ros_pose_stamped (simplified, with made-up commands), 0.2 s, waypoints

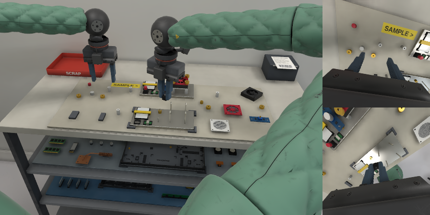R 708 -119 101, 0 0 -100, -32 -95 0, 15. L 792 137 82, -1 -1 -100, 14 -99 0, 64. Camera -11 -280 569, 79 19 -58, 24 -97 1
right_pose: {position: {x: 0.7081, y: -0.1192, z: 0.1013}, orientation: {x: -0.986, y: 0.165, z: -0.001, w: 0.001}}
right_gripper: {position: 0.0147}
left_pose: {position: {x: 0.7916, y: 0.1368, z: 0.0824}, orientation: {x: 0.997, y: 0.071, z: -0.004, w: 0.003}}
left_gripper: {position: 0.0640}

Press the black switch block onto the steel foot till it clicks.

right_pose: {position: {x: 0.6744, y: -0.0772, z: 0.0960}, orientation: {x: -0.999, y: 0.039, z: 0.003, w: 0.003}}
right_gripper: {position: 0.0067}
left_pose: {position: {x: 0.8165, y: 0.1824, z: 0.0748}, orientation: {x: 0.997, y: 0.071, z: -0.001, w: 0.000}}
